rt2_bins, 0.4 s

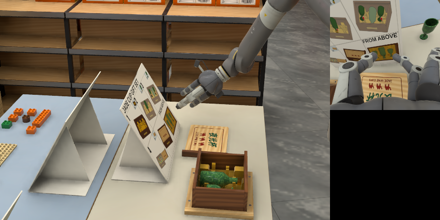R 759 -27 125, 63 50 -60, 38 -87 -32, 42, tips 0 -34 175, 30 121 160, 0 32 178, -30 123 159. Camera -160 1518 951, 49 -76 -43, -84 -54 -1

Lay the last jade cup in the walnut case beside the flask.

0 185 68 113 126 63 131 185 128 128 128 128 128 128 128 128 128 128 128 128
